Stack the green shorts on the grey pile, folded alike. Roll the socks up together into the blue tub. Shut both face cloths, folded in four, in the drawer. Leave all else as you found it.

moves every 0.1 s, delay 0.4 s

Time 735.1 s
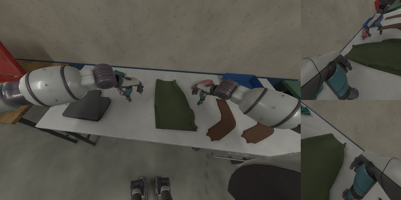C555 R586656361498600500493500600076t521509654i530606655m506606655e663582247 L476633349502600499439500421069t521487653i530397654m506397654e351568281 E494554

R483499496t500507500i500495500m500497500 L531521510500489499500e531525520
R484500497500500501500t500501500i500500499m500499500 L530522509500489499500e530524517
R485500497500501501500t500503500i500498500m500499500 L528522508501490499500e529524514
R485501498t500498500i500503500m500501500 L526520507501492499500
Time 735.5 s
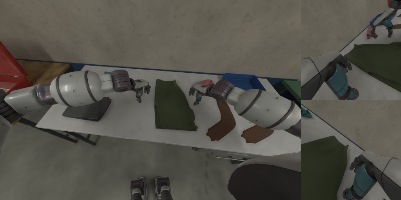C555 R580656360496600500494499600072t521511654i530603655m506604655e661586248 L488641353505600498450501413069t521487653i530397654m506397654e363578291 E494554

R486504497500500501500 L524520506500493499500
R488508498 L521518506500495499500
R489512498500500501500 L518517505501496499500
R490514498500500501500 L515516504501496499500
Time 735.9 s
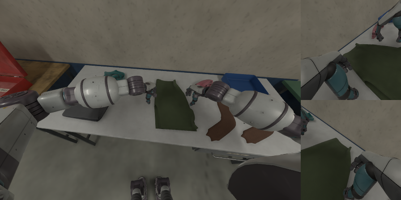C555 R572656358494600500495499600067t521515654i530601655m506602655e659590249 L502650358507600499466501406069t521487653i530397654m506397654e376588299 E494554

R491514498 L514514503500496500500e516510504
R492513499500500501500 L512513503500497500500e514508504
R493511499 L510511503500498500500e511508503
R496507499 L506508501e506506501
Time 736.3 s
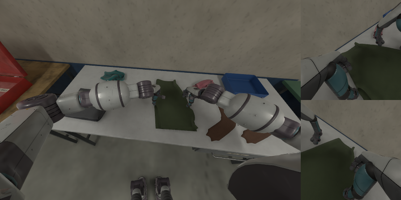C555 R567660357492600501495499600069t521513654i530603655m506603655e656596250 L511658360508600499473501404069t521487653i530397654m506397654e386597302 E494554

L502501501501499500500e502501500
hold
hold
hold
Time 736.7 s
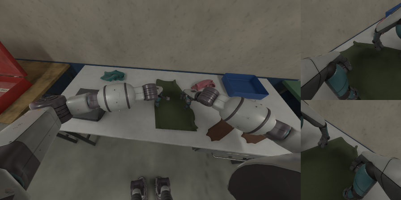C555 R564665357491600500495499600069t521513654i530603655m506603655e653601250 L516663361509600499477501403069t521487653i530397654m506397654e392601303 E494554

L500500500
R500503500 L500503500
R499507500 L501507500
R499508500 L501509500
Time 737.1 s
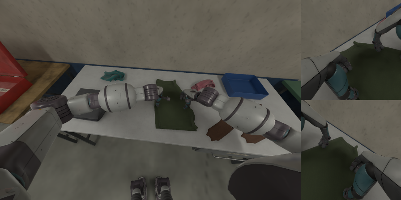C555 R564665357491600500495499600069t521513654i530603655m506603655e653602250 L516664361509600500478502403069t521487653i530397654m506397654e393601303 E494554

R499506500 L501506500
R499504500 L500504500
R499504500 L500504500
R500503500 L500504499
R500503499 L501504500
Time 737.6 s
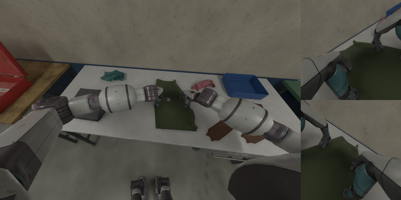C555 R564667357491600500495499600069t521513654i530603655m506603655e652603249 L516666361508600500478502403069t521487653i530397654m506397654e394603303 E494554

R500503499 L501504500
R500503500t500499499 L501504500
R500503500 L500504500
L500504501
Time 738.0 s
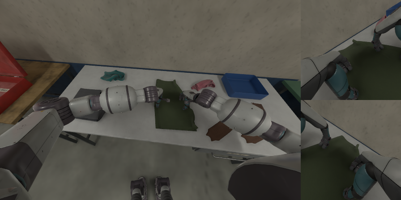C555 R564668357491600501495499600069t521513654i530603655m506603655e652604249 L516668361508600500478502403069t521487653i530397654m506397654e394603302 E494554

Rm500501500 L500504501
R500503500 L501504500
L501505500
R500503500
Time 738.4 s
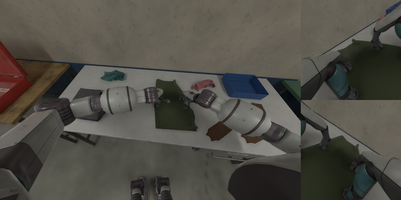C555 R564669357492600501495498600070t521513653i530603655m506603654e652604249 L517669361508600500478502403069t521487653i530397654m506397654e394604302 E494554

Rt500500501m501501501 L500504500t501499500m500499501
R500504500
Lm500498501
R500503500t500499500 Lt501499500
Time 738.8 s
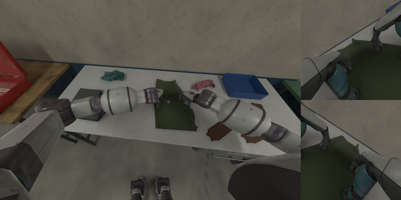C555 R564669357492600501495498600070t521513653i530603655m506603654e652604249 L517670362508600500478502403070t521488653i530397654m506398654e395605302 E494554

hold
Rm500500502
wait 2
Lm500498501
Rt500503500i500496500m500496500 Lt501496500i500504500m500503500
Rt500504500i500495500m500494500 Lt500494500i500505500m500505500
Rt500505500i500495500 Li500505500
R500503500i500495500m500495500 L500503500t500495500i500505500m500505500
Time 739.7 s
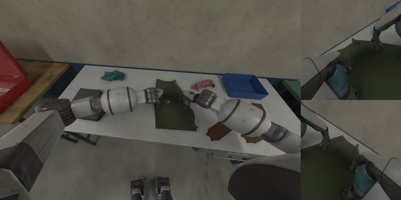C555 R564669358492600502495498600070t521513653i530603655m506603655e652604249 L517670362508600500478502403070t521488653i530397654m506397654e395605302 E494554

Rt500504500i500495500m500495500 L500504500t500495500i500505500m500505500
Rt500504500i500495500m500495500 Li500505500
Rt500504500i500495500m500495500 Lt500495500i500505500m500504500
Rt500504500i500495500m500495500 Li500505500m500504500
R500504500t500505500i500495500m500495500 Lt500495500i500504500m500504500
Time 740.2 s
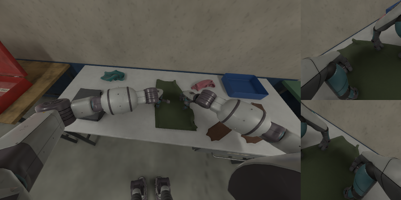C555 R564669357492600502495498600062t521516653i530598655m506599655e652604249 L517670362508600500478502403062t521484653i530403654m506401654e395605302 E494554

Rt500505500i500495500m500495500 Lt500495500i500505500m500504500
Rt500505500i500495500m500495500 Lt500495500i500505500m500504500
Rt500505500i500495500 Lt500495500i500505500m500504501
Rt500506500i500494500m500496501 Lt500495500i500505500m500504501
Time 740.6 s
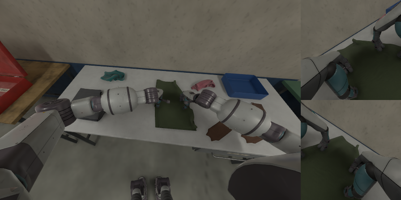C555 R563669357492600501495498600053t521519653i530592655m506594654e652604249 L517670362508600500478502403054t521482653i530408654m506405654e395605302 E494554

Rt500506500i500494500m500496501 Lt500494500i500505500m500504500
Rt500506500i500494500m500496501 Lt500494500i500505500m500505500
R501504500t500507499i500494499m499495500 Lt500494500i500506500m500505500
Rt500507499i500494499m499495500 Lt500494500i500506500m500504500
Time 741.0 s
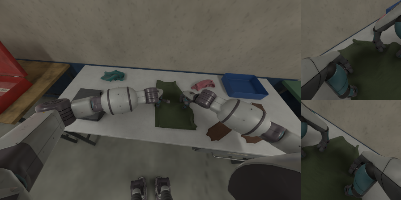C555 R563669357491600501495498600044t521523654i530586655m506589654e652604249 L517670362508600500478502403047t521479653i530413655m506410654e395605302 E494554

Rt500506500i500494500m500495500 L500505500t500494500i500506500m500505500
Rt500505500m500496500 Lt500494499i500507499m500504500
Rt500505500i500495500m500496501 Lt500493499i500507499m500504500
Rt500506500i500494500m500496501 L499504500t500494500i500506500m500504501
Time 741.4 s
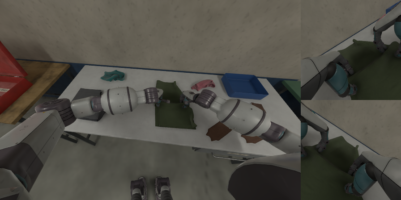C555 R563669357491600501495498600033t522529654i530579655m506585654e652604249 L517670362509600500477502403037t521474654i530419655m506414654e395605302 E494554

Rt500506500i500494500m500496501 Lt500495500i500505500m499504501
Rt500507499i500493499m500495500 L499505500t500495500i500506499m499504500
Rt500507499i500492499m500495500 Lt500494500i499507500m500505500
Rt500507499i500493499m500495500 L499505499499500500500t500494500i499506500m500505500
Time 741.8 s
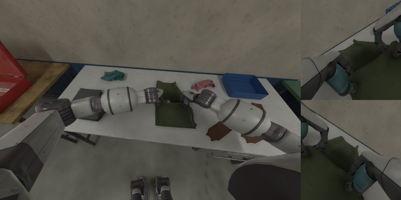C555 R563669357491600501495498600024t522533654i530574655m506580654e652604249 L517670362509600500477502403027t521469653i530425655m506419654e395605302 E494554

Rt500502499m500495500 Lt500494499i500507499m500505500
Ri500498499m500495500 Lt500497499m500501499
Rt500509498i499493498m500499499 L499505500t501483495i499513495m500505498
Rt502524493i499485494m500495497 Lt503470490i498521491m500509496
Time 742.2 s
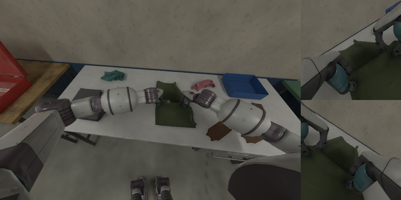C555 R563669358491600501495498600013t522538654i530568655m506574654e652604250 L517670362509600500477502403016t521464654i530431655m506424654e395605302 E494554

Rt504536486i498476489m500491495 Lt505461484i498527487m501512495
Rt504539484i498473487m500490495 L499504500
Lt506463485
hold
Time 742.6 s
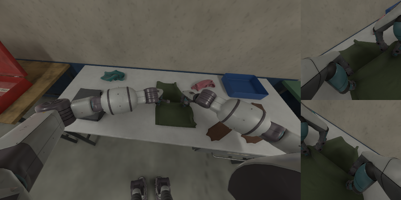C555 R563669358491600501495499600010t522538654i530566655m506570654e652604249 L517670362509600500477502403011t521462653i530434655m506427654e395605302 E494554

Rt504538484m501491496 L500505500t504462484i498527487m500508496
Ri497473487 Lm500509496
hold
R501504501i497472487
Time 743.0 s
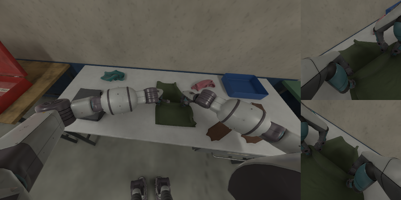C555 R563669357491600501495499600004t522542653i531565655m505568652e652604249 L517670362509600500477502403006t522459653i530435655m507431653e395605302 E494554

Rt504538484
Li498527487
Rm501490496
Ri497472486 Lm500509496
Lt504461484
Rt504539483 Li498528487
L499505500
Lm500510496
Lt505460484
Lt505459483
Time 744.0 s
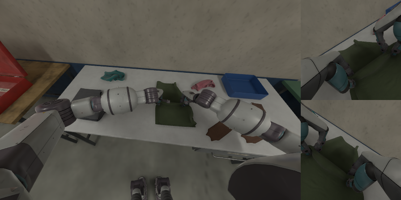C555 R563669357491600501495499600004t522542653i531565655m507567653e652604250 L517670362509600500477502403005t522460653i530436655m506432653e395605302 E494554

R501503501 L499505500
Lm501510496
hold
hold
L499505500m501510495
Lt505458483
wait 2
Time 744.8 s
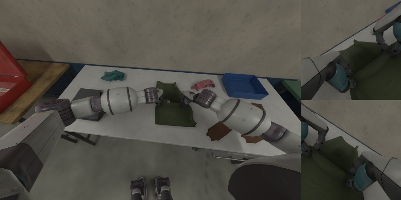C555 R563669357491600501495499600004t522542653i531565655m507567653e652604250 L517670362509600500477502403005t522460654i530436655m506433654e395605302 E494554

R501500500 L499501500
R501496500 L499497500
R501491501 L499493501
R501486501 L499488500m501510495
R500483500i497472487 L500483500m501510495
R500481500 L500481499
R501480500 L500480500e497489506
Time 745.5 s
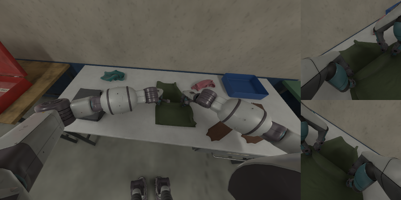C555 R563667357491600500495499600004t522542653i531564655m507567653e652604249 L517669361509600500477502403004t522459654i530436655m506433653e394605301 E494554

R501480500i498471486m500490495 L500481500e497488506
R500483500t505540483 L500482500
R500485500 L499485500
R500488500 L499488500
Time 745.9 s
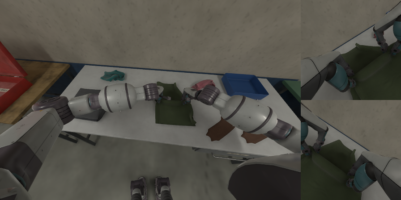C555 R563660357491600501495499600004t521542653i530565656m507567653e653601250 L517661361509600500477502403004t522459654i530436655m506434653e394603303 E494554

R500490500 L500491500
R501494500 L500495500
R501498500 L500498499
hold
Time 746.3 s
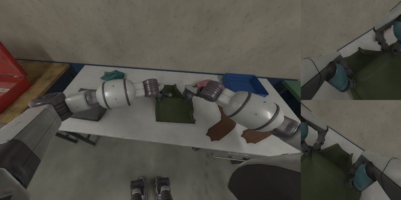C555 R563652357491600501495499600004t521542653i530565656m506567653e655598251 L517654361509600500477502403004t522459654i530436655m506434653e393599305 E494554

hold
R500495500 L499495500
R500489500 L500489500
R500484500 L500484500
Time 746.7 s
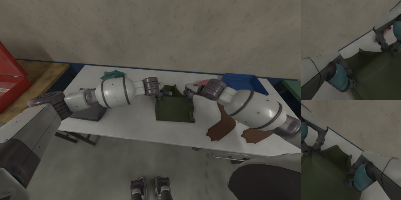C555 R563650357491600501495499600003t521542653i530565656m506567653e655596252 L517652361509600499477501403004t522459654i530436655m506434653e393598305 E494554

R500484499 L500483500e499490505
R500482499 L500481500e498488506
R500479500 L500479500e499488506
R500475500 L500475500e499488506
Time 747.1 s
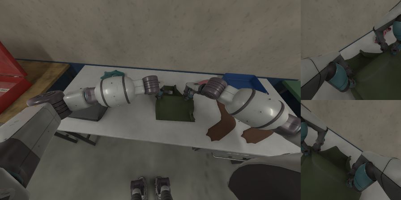C555 R563647357491600501495499600003t521542653i530565656m506567653e656596252 L517649361509600500477502403004t522459654i530436655m506434653e393597306 E494554

R501472500500500500500 L500472500e499487506
R500470500 L500470499e500486507
R500468500 L500467500e500484508
R500466500 L500467500e501483508
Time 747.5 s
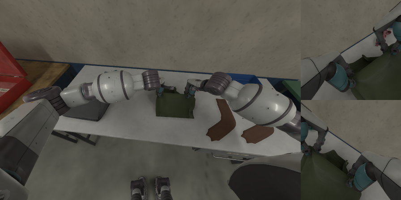C555 R563639357491600501495499600003t521542653i530565656m506567653e657592254 L517640361509600500477502403004t522459654i530436655m506434653e392592308 E494554

R500465501 L500465500e501482508
R500466500 L501466500e501482508
R500468500 L500467500e502483508
R500469500 L500468500e502484507
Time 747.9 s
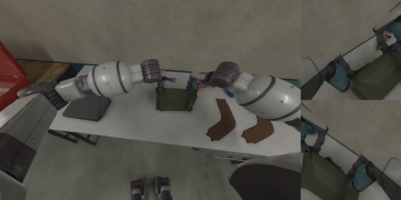C555 R563627357491600501495499600003t521542653i530565656m506567653e658588256 L517628361509600500477502403004t522459654i530436655m506434653e392586311 E494554

R500471500 L500470500e502484506
R500474500 L501474500e502486506
R499477500 L501477499e502487505
R499480500 L500480499
